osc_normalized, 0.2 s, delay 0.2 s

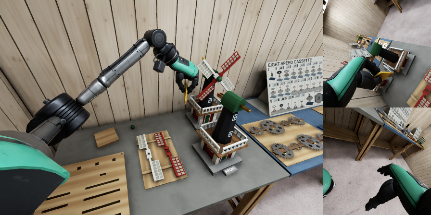R 115 -449 791, 1 1 -100, 100 0 1, 96, tips 15 -12 123, 21 106 124, 4 106 125, -13 107 122, -28 104 102. L 562 199 1206, 27 9 -96, -42 91 -3, 1, tips 15 -39 124, 23 -55 125, 6 -55 125, -10 -42 56, -22 -42 51. Base. Head 29 34. Camera 84 43 1469, 72 40 -57, 48 -88 -1

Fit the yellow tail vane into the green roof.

[0.000, 0.000, 0.000, 0.000, 0.000, 0.000, -1.00, 0.000, 0.000, 0.000, 0.000, 0.000, 0.000, 0.000, 0.000, 0.000, 0.000, 0.000, 0.000, 0.000, 0.000, 0.000, 0.207, -0.177, 0.119, -0.008, 0.037, 0.197, 1.00, 0.000, 0.000, 0.000, 0.000, 0.000, 0.000, 0.000, 0.000, 0.000, 0.000, 0.000, 0.000, 0.000, 0.000, 0.000, 0.000, 0.000, 0.000, 0.000, 0.000]
